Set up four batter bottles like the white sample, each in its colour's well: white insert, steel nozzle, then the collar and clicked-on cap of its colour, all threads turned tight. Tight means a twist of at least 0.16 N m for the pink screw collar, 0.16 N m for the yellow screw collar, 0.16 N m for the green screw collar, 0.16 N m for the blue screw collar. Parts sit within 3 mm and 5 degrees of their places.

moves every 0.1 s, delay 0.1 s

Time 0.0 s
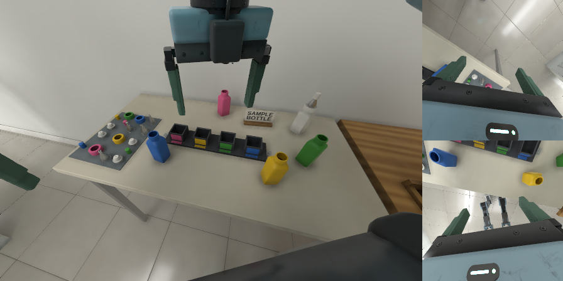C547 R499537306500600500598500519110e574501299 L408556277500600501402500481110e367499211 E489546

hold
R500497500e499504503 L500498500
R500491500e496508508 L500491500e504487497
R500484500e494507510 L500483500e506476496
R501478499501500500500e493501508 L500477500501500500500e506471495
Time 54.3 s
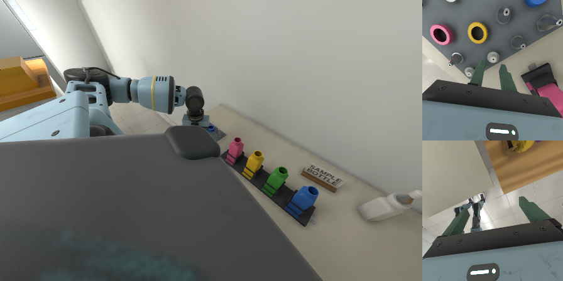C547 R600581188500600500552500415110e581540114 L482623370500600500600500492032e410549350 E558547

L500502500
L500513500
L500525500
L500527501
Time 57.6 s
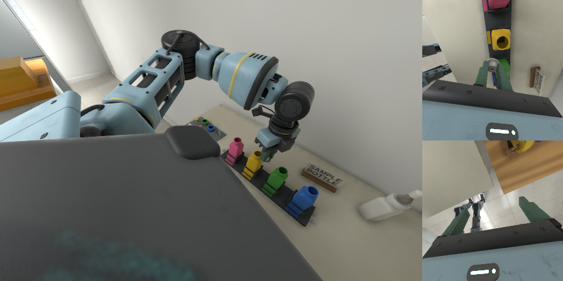C547 R600581188500600500552500415110e581540114 L547597321500600501591500542019e481530358 E558547

L542500468500491500500e547496476
L542500468500492499500e544499474
L541500469500492499500e541501472
L535500474500493499500e534501474
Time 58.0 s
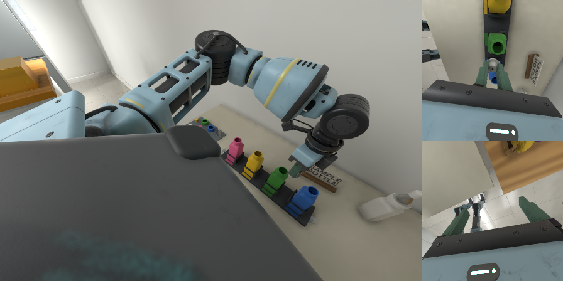C547 R600581188500600500552500415110e581540115 L565597307499600501584500554019e502530348 E558547

L526500480500495499500e524501480
L513500490500497500500
hold
L500500501
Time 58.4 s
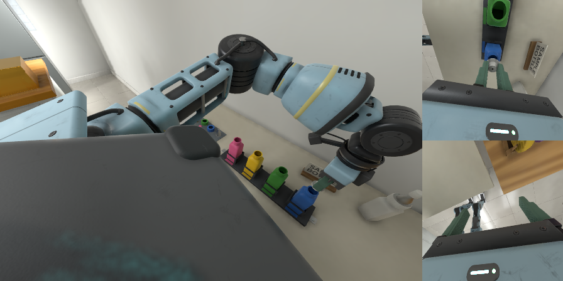C547 R600581188500600500552500415110e581540115 L577597298500600501580500560019e513530339 E558547

hold
L500502500500499500500
L500509500500492500500
L500517500500485500500
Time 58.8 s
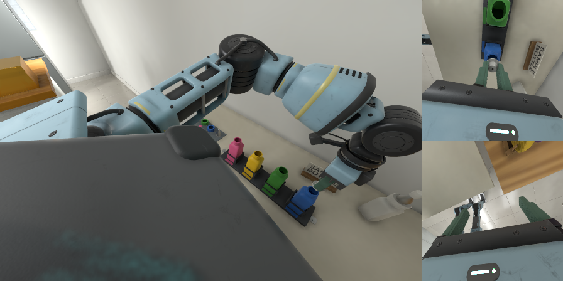C547 R600581188500600500552500415110e581540114 L577597298500600500579500561019e513530339 E558547

L500517500500482499500
L500513500500481499500
L500510500500481500500
L500509500500481500500e502500498
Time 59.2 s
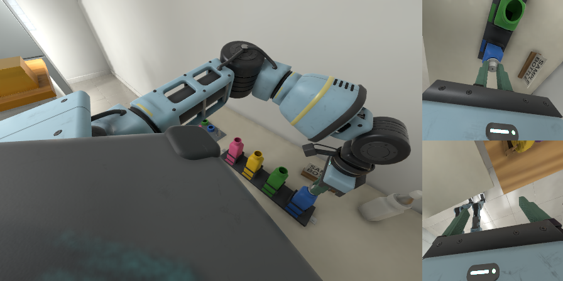C547 R600581188500600500552500415110e581540114 L577603298500600500561500579019e514533339 E558547

L500507500500481500500
L500501501500482500500
L500501501500489500500
hold
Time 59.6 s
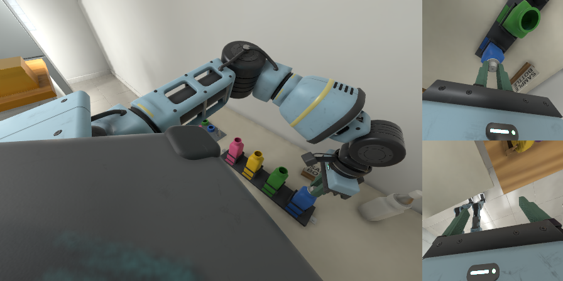C547 R600581188500600500552500415110e581540114 L577605298500600500535500594019e514533339 E558547

L500501500
hold
L500501500500500500513
hold
hold
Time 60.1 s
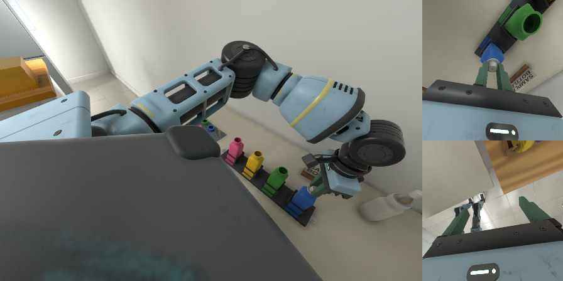C547 R600581188500600500552500415110e581540114 L577605298500600500533500594025e514533339 E558547

hold
L499498501500500500506
L495487505500498500500
L489475512500496500500
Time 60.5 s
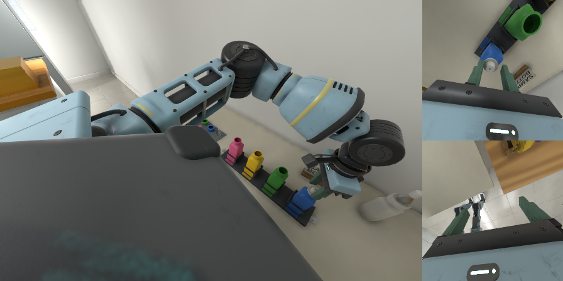C547 R600581188500600500552500415110e581540114 L577605298500600500533500594038e514533339 E558547

L478479523500495500500e475485518
L468490533500494500500e465491525
L464496537500493501500e460497527
L464497537500493501500e458499525
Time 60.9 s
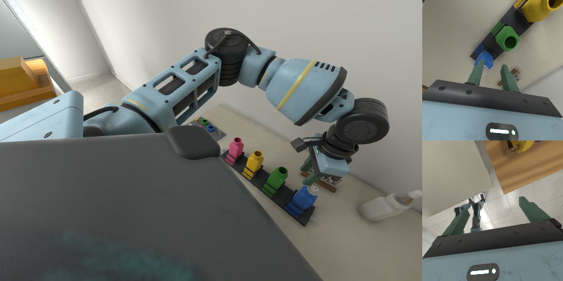C547 R600581188500600500552500415110e581541115 L566597310500600500524500597038e499528350 E558546

L464498537500494500500e457500522
L464497537500494500500e455498519
L463498537500493501500
L464497537500493501500
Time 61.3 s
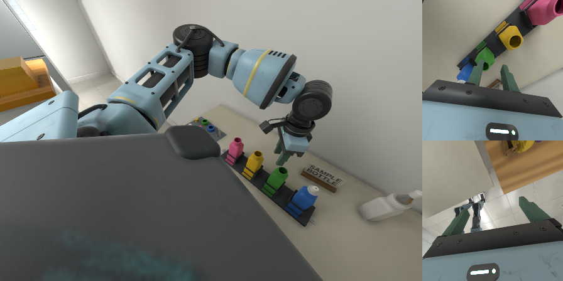C547 R600581188500600500552500415110e581540114 L550596326500600500514500599038e479528358 E558547

L464497538500493500500
L464499538501493500500
L464502537501494501500e456507505
L465505536500494501500e458508502
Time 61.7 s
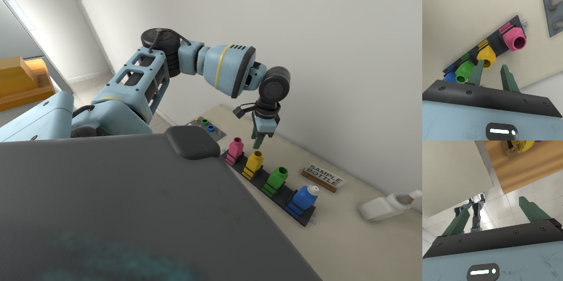C547 R600581188500600500552500415110e581540114 L536595341501600500505500600038e463530362 E558547

L466510535500493500500e461512500
L466516535500493500500e462513499
L467522534500493501500
L469525532500493501500
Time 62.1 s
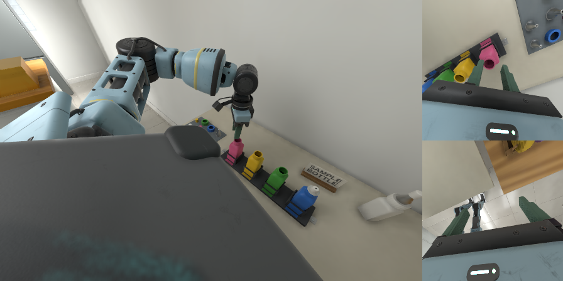C547 R600581188500600500552500415110e581540114 L521599356500600500495500600038e445535362 E558546

L470527531501494500500
L470530530501494500500
L470530530500493500500
L471529529500493500500
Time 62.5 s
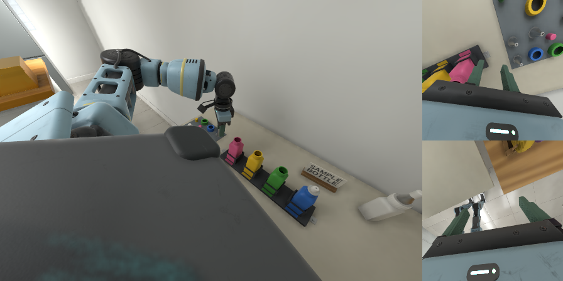C547 R600580188500600500552500415110e581540114 L507611370500600500485500599038e433541360 E558547

L476524524500495500500
L482518518501496500500
L491510510
hold
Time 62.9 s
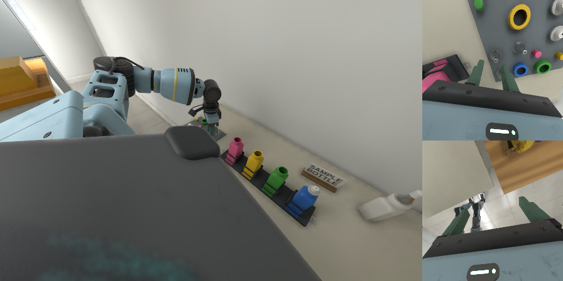C547 R600580188500600500552500415110e581540114 L497622381500600500477500597038e427545358 E558547

L500500500
hold
L500502500
L500515500e507496503
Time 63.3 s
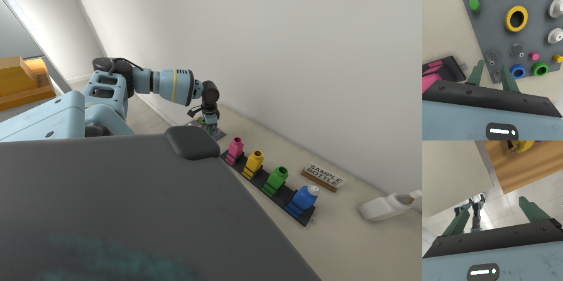C547 R600580188500600500552500415110e581540114 L496623382500600501476499597038e426545358 E558547

L500529500e511501503
L501532500
L499530499
L500516500
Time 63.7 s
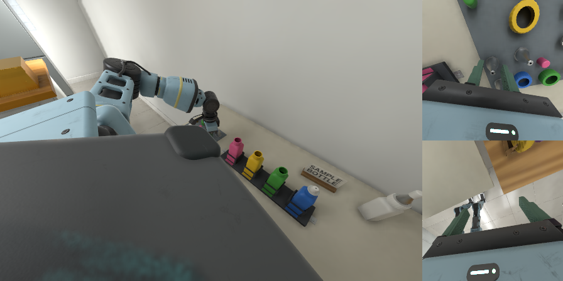C547 R600581188500600500552500415110e581540114 L496635382500600500476499597038e430547359 E558547

L500505500
hold
hold
L500499500499500500481
hold
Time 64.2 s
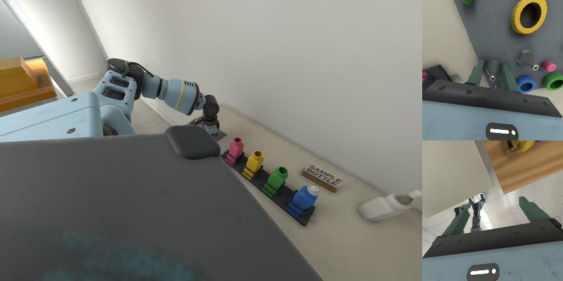C547 R600581188500600500552500415110e581540114 L496638382500600501476499597038e432547360 E558547

hold
hold
L501497500
L502482498
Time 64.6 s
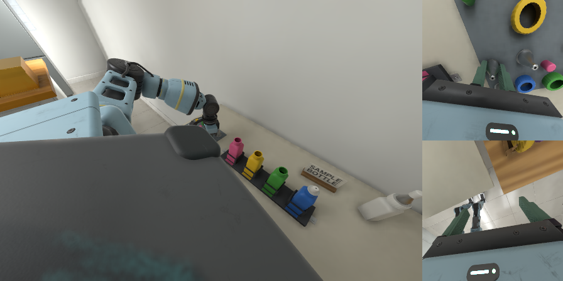C547 R600581188500600500552500415110e581540114 L496637382500600500476500597026e432547360 E558547

L505466495500499500490
L512458488501497500500
L520457480500495500500
L526461474500494501500
